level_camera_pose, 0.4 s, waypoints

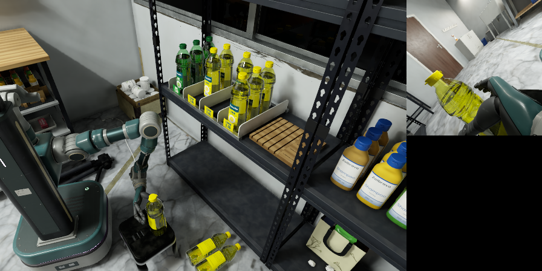R -222 1017 677, 80 21 -56, -57 1 -82, 96, tips 15 -12 123, 21 103 125, 4 107 125, -12 107 122, -28 104 102. Base. Camera 1360, 1 64 77, 100 -1 0
R444754419580521444443501418096t500500500i500500500m500500500r500500500l500500500 B500500500

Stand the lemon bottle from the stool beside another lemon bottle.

R447751421542530414410502457096i500503499r500499500
